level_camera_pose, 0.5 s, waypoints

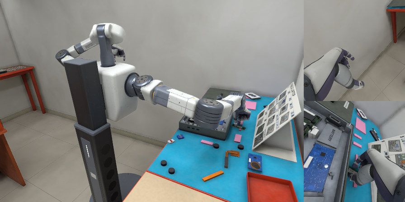R 470 607 970, 0 100 0, 70 0 71, 10, tips 15 29 124, 15 64 126, 6 44 75, -10 40 66, -21 39 60. L -274 324 1532, 0 100 0, -72 0 -69, 51, tips 15 -2 125, 15 -92 125, 6 -43 75, -10 -40 66, -22 -39 59. Base. Camera 628, -2 41 91, 100 5 0
R617652493500600500570500571010t500500500i500500500m500500500r500500500l500500500 L432581633500600500428500431051t500500500i500500500m500500500r500500500l500500500 B500500500

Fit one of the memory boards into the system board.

R617653493500600501570500571010 L431581633500600500428500431051m500500499l500499500
